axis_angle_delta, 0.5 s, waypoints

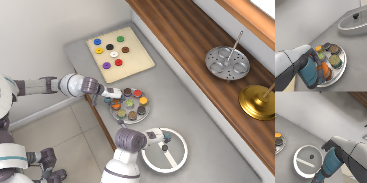R 707 -294 271, 0 0 -100, 100 0 0, 119, tips 21 -14 152, 30 130 154, 6 130 155. L 662 102 61, 7 0 -100, -99 16 -7, 2, tips 24 -40 133, 27 -70 135, 8 -55 81. Base. Camera 490 -639 1353, 21 50 -84, 92 -40 0

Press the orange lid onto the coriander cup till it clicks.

right position: 0.0 0.0 0.0
left position: -0.1 -0.1 -2.2; rotation: -0.63 -0.51 -0.58 0.1; gripper: 0.0; thumb: 0.1 -0.4 -0.1; index: 0.1 0.4 -0.2; middle: 0.0 0.0 0.0
base: 0.0 0.0 0.0
